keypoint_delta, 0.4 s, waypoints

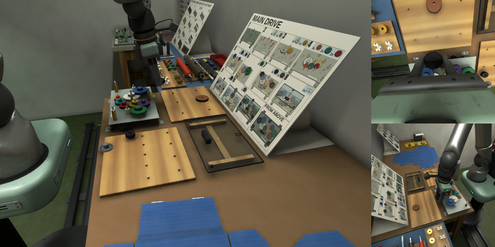R -95 269 712, 17 98 4, 20 1 -98, 48. Base. Camera 362, -1 53 85, 100 2 0

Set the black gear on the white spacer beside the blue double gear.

R442502538479504488454504495 B500500500
